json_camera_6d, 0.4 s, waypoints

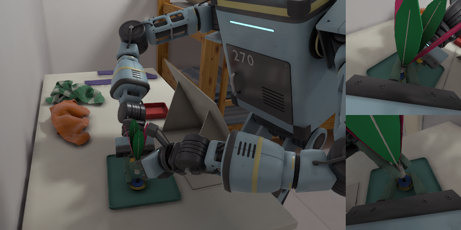R -98 177 803, 15 87 -47, -98 5 -21, 38. L -97 132 778, -69 22 69, 62 -32 72, 13. Base. Camera 549, 4 -90 -44
{"right": {"position": [-0.098, 0.177, 0.803], "rotation": [0.156, -0.490, -0.858, -0.977, 0.053, -0.208], "gripper": 0.038}, "left": {"position": [-0.097, 0.132, 0.778], "rotation": [-0.378, -0.922, -0.090, 0.617, -0.323, 0.717], "gripper": 0.013}, "base": [0.000, 0.000, 0.000]}

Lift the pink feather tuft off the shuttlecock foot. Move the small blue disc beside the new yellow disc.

{"right": {"position": [-0.098, 0.175, 0.803], "rotation": [0.152, -0.481, -0.863, -0.978, 0.056, -0.203], "gripper": 0.038}, "left": {"position": [-0.088, 0.133, 0.775], "rotation": [-0.383, -0.919, -0.094, 0.618, -0.330, 0.714], "gripper": 0.000}, "base": [0.000, 0.000, 0.000]}
